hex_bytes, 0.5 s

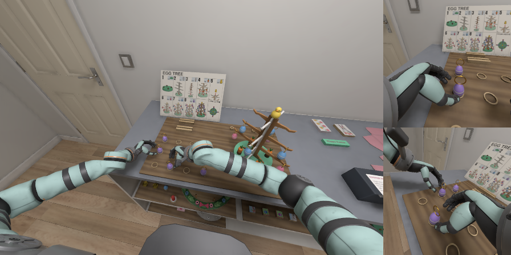R -88 520 309, -46 87 -17, -35 0 94, 40, tips 12 13 104, 20 66 105, 5 66 105. L -197 536 388, 67 71 24, 33 0 -94, 40, tips 13 -13 104, 20 -66 106, 5 -65 106. Base. Head 10 41. Camera 584, -1 70 71, 100 1 0

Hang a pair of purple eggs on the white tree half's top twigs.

8108068697FB80F81281080080080080080080080080080080080080080080080081F800800800800800800800800800800800800800800
